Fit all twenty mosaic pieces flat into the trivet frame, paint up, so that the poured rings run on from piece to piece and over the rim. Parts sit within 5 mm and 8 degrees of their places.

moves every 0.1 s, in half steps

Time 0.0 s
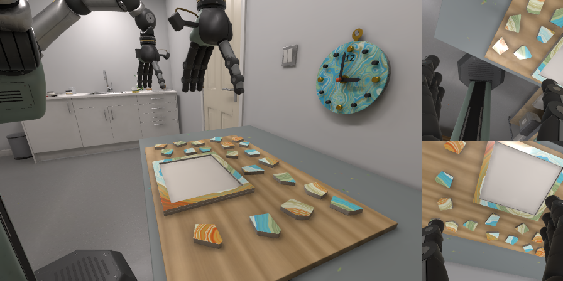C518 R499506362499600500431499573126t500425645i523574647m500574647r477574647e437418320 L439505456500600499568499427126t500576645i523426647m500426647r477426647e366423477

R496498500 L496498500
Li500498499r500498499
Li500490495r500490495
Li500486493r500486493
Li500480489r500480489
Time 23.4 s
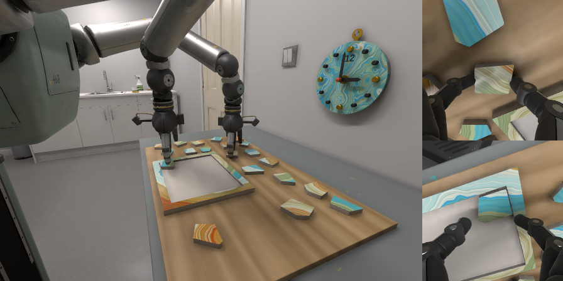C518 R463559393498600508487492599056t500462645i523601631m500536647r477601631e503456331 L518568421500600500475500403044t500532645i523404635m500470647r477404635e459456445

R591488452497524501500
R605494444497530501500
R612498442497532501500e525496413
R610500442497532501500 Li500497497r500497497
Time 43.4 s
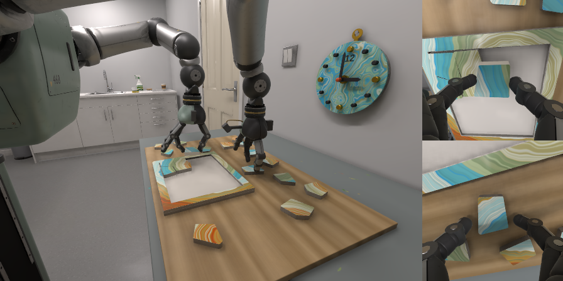C518 R529565387500600500481500598054t500463645i523602629m500535647r477602629e509461321 L480557399493600496597508523041t500531645i523408637m500472647r477409638e449456459

L456500380500466504500
L459504390500470506500
L468512415499476504500
L478516440499484502500
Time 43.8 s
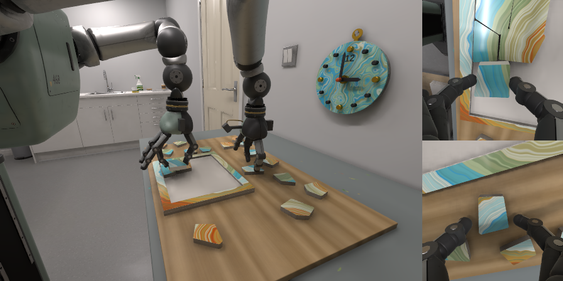C518 R529565387500600500481500598054t500463645i523602629m500535647r477602629e508461321 L472558376491599495589510543041t500530645i523410638m500472647r477409638e460460445

L486516469499492502500
L495512490
L498506499498498499500
hold
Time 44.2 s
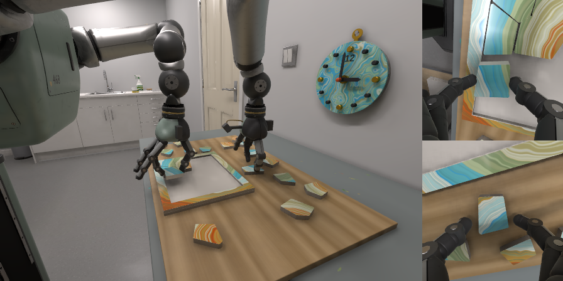C518 R529565387500600500481500598054t500463645i523602629m500535647r477602629e509461321 L471561371491599494588511547041t500530645i523409638m500472647r477409638e462463442

hold
hold
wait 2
L499500502
hold
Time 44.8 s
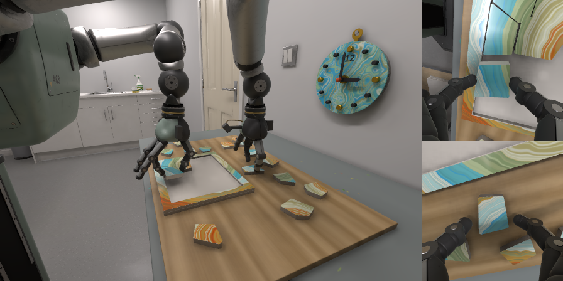C518 R529565387500600500481500598054t500463645i523602629m500535647r477602629e508461321 L471561372491599494587511547041t500530645i523409638m500472647r477409638e462463442

hold
hold
L497504501500502500500
L497508503
L497512501
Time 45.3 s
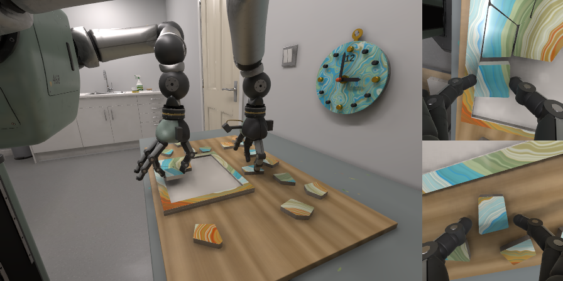C518 R529565387500600500481500598054t500463645i523602629m500535647r477602629e508461321 L471562372491599494588511546041t500530645i523409638m500472647r477409638e462464443

L498514499499500497500
L498512499
L497508501e500502500
L498502499e500496494
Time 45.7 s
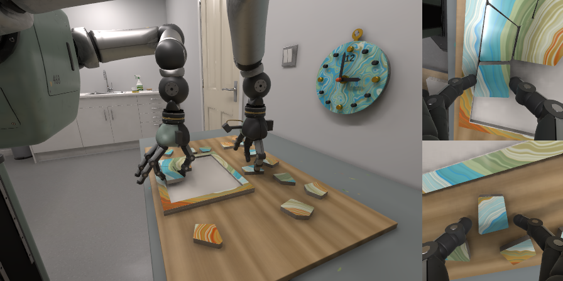C518 R529565387500600500481500598054t500463645i523602629m500535647r477602629e509461321 L471565373492599493588511546041t500530645i523409638m500472647r477409638e462465443

hold
hold
hold
L497500501
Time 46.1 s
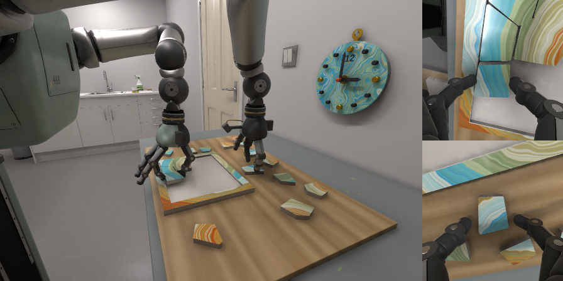C518 R529565387500600500481500598054t500463645i523602629m500535647r477602629e508461321 L471565372492599493588511546041t500530645i523409638m500472647r477409638e462465442

L497500503
L495500502501500503500
hold
hold
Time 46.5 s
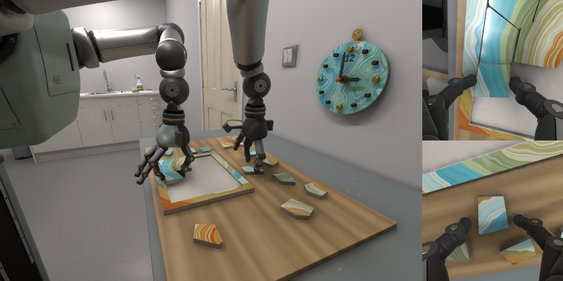C518 R529565387500600500481500598054t500463645i523602629m500535647r477602629e508461321 L470565373490599494588511546041t500530645i523409638m500472647r477409638e462465443

L497498501
hold
hold
hold
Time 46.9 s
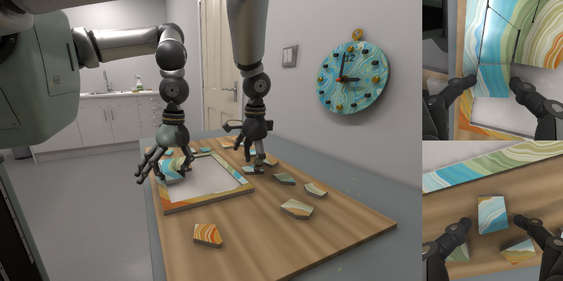C518 R529565387500600500481500598054t500463645i523602629m500535647r477602629e509461321 L470565373490599494588511546041t500530645i523409638m500472647r477409638e462465443

R498514499t500504500m500496500 L499500497501500498500t500498500m500503500
R498526499502498501500t500505500m500495500 L499500497503500499500t500499500m500501500
R498520499t500505500m500495500 Lt500501500m500499500
R498508499t500506500m500495500 Lt500501500
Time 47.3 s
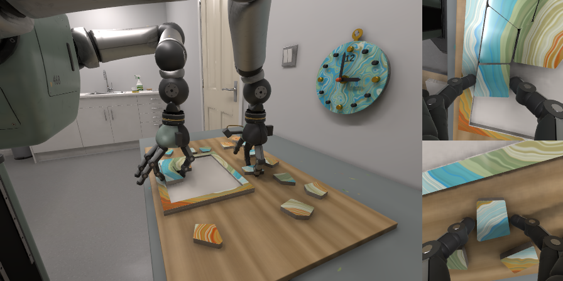C518 R529569387499600501481499598045t500468645i523602629m500530647r477602629e509464321 L470565373491599495588511546043t500531645i523409638m500471647r477409638e463465442

Rt500506500m500495500 Lt500502500m500499500
Rt500506500m500495500 L498494499m500499500
Rt500506500m500495500 L498488499t500505500i500497498m500495500r500497498
R498496499t500503499i500500501m500495499r500500501 L497482501t500505500i500492495m500494500r500493495
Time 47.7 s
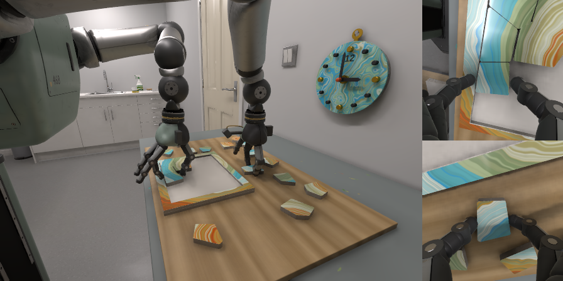C518 R529569387499600501481499598038t500472646i523602629m500528647r477602629e509464321 L470564373491599495588511546048t500534645i523408637m500468647r477407637e462464442

R498488499t500503498i500498502m500494498r500498502 L498472506500496500500i500492494r500492494
R496478499i500495504r500495504e496486505 L496466516502490501500i500493494r500493494
R491464496t500503499i500494505r500494505e495472496 L494470543502476501500i500495496r500495496
R481456493502498501500i500494504r500494504e499474485 L492476572502458501500
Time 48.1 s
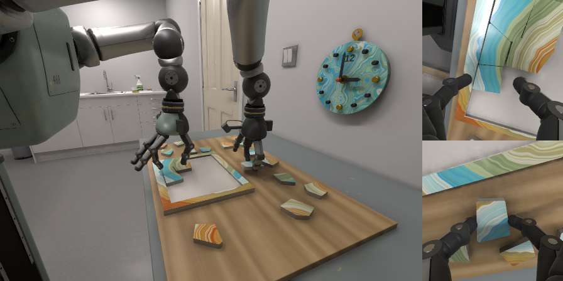C518 R528564387499600501480499598038t500471645i523597633m500527647r477597633e509460321 L470558379491599494581510558054t500537645i523398630m500465647r477398630e459460447

R458458482504496501500i500495504r500495504e504474461 L487488600504440501500r500498498e435490586
R431468467506492502500i500495504r500495504e509474443 L485496616506430502500e418480591
R406480453507490503500e512482430 L486498621506428500500e409488587
R390492445509488504500e511492427 L486498621506426500500r500497497e403502585
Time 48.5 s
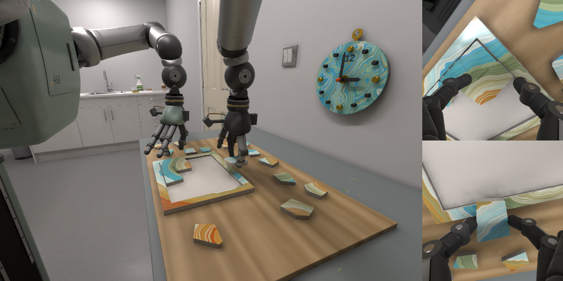C518 R512558379498600506474494596038t500471645i523592637m500527646r477592637e510455308 L467557405494600493541508591054t500537645i523398629m500465647r477401632e442457466

R387498442509486504500e509500431 L488498622506426500500e400512575
R383498442509486504500e507502436 L489498624507424498500e397514568
R386500446509486504500e504504446 L488500622507426498500e404518555
R390500445509488504500e502506456 L487500624507426498500e406518543
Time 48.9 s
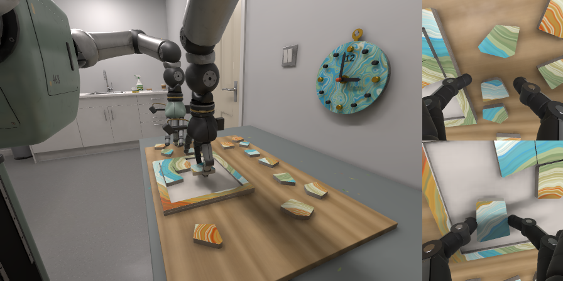C518 R487558367495599513465486593038t500471645i523592638m500527646r477592638e512454294 L464557432498600495485505599054t500537645i523398630m500465647r477400631e419461482

R410506455507490505500e503510471 L487506617507430498500
R436512467505492504500 L490516605508436497500
R467522481 L494524583507450498500
R486526491 L496528556504466500500
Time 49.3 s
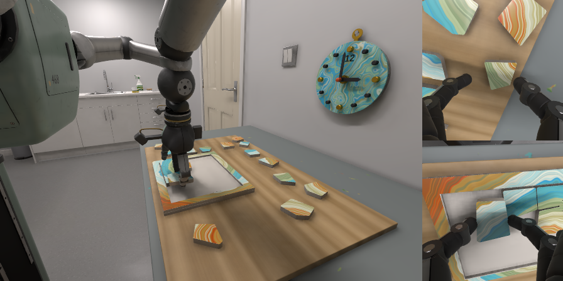C518 R476561361493598516461482590038t500471645i523592638m500527646r477592638e512457290 L462561454500600498445501584054t500537645i523398630m500465647r477400631e403466488

R497524497 L497524525504484500500
R499518497 L497518507503494499500
hold
hold
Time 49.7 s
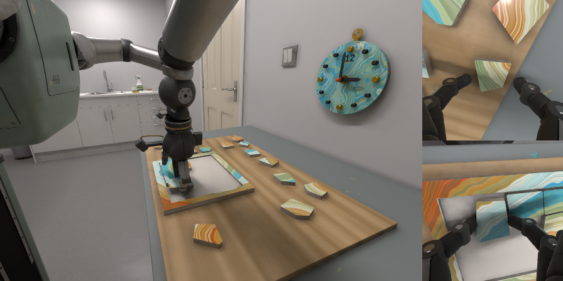C518 R476564361492598516461482590038t500471645i523592638m500527646r477592638e513460291 L462565456500600499441501581054t500537645i523398630m500465647r477400631e401468488

L500498496
hold
R499500497
hold
hold
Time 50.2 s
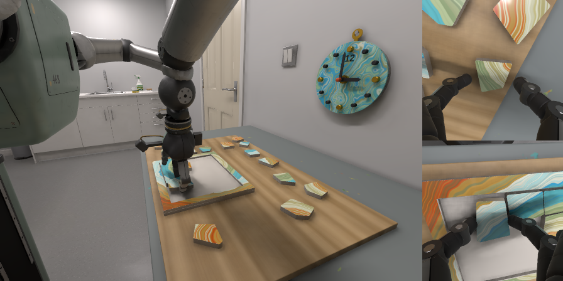C518 R475565361492598516461482590038t500471645i523592638m500527646r477592638e513460291 L462565456501600500441501581054t500537645i523398630m500465647r477400631e401468488

hold
hold
R496500499500498500500t500502500m500498500 L501510498t500496500m500504500r500498498
R494502500t500499500m500499500 L501520498t500495500m500505500
Rm500501500 L501518498t500495500m500505500
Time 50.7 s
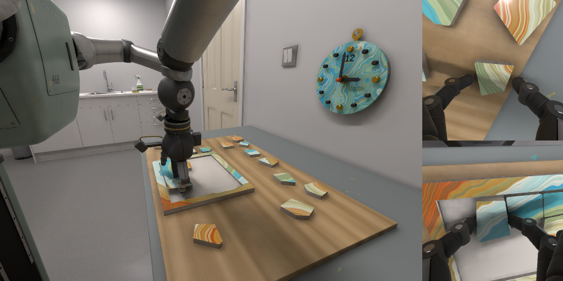C518 R475565361492598516460483590040t500470645i523592638m500527647r477592638e513460292 L462568456501600500441501581048t500534645i523398630m500468647r477401632e402469488

R497500501t500499500 L499508497t500495500m500506500r500497497
R497498503t500499500m500501500 Lt500495500m500506500
R493498506t500497500i500504497m500504500r500504497 Lt500495500m500506500
R495498509t500493500i500506496m500507500r500506496 Lt500498500m500502500
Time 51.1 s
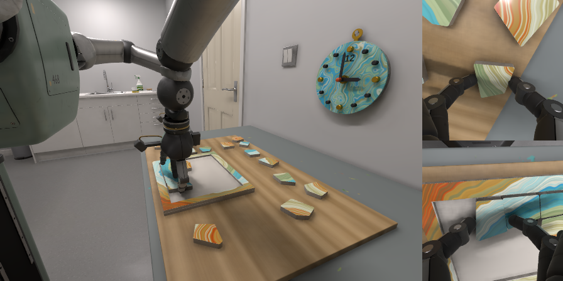C518 R474565362492598516460483590044t500468645i523593637m500530647r477593637e513461293 L462568456501600500441501581039t500530645i523398630m500473647r477401632e402470488

R495498509t500492500i500508494m500509500r500508494 L499496497t500497499i500501501m500506498r500498498
Rt500492500i500506495r500506495 L499488497i500503503r500500499
R500496500502498501500t500496500i500504496r500504496 L499478497t500495499i500504504m500507498r500501501
R504488500502492501500i500504497r500504497 L500466494502502501500i500504503
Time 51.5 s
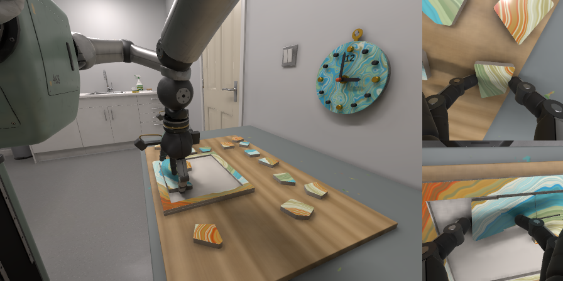C518 R474564364491598516459482589058t500461645i523598633m500537647r477598633e513461294 L462565456501600500441501581038t500530645i523401633m500474647r477404635e402469488

R512482502502482501500i500503498r500503498 L502458484500508500500i500503503r500500499e509476493
R529474509502458501500i500504496r500504496e494476489 L508456462499524502500
R546470515504434501500i500502498r500502498e492472493 L514462437499542504500r500501501
R561472519504416501500e494474504 L521476412496558505500r500504503e579460468
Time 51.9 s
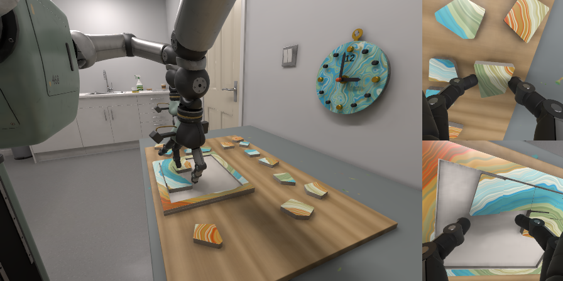C518 R481559367485598513429480568059t500461645i523600631m500537647r477600631e512456292 L465557446499600499461501592038t500530645i523404635m500474647r477404634e407463486

R567480521506404502500i500504497r500504497e493476523 L526490394495568507500i500501501r500505504e598458456
R568490524508398501500e492476544 L526496388495574507500r500502501e604468448
R569494526509396499500i500502498r500502498 L527498384492576505500m500506499r500501501e601480442
R571498527510392497500 L527498380490578505500e600486435
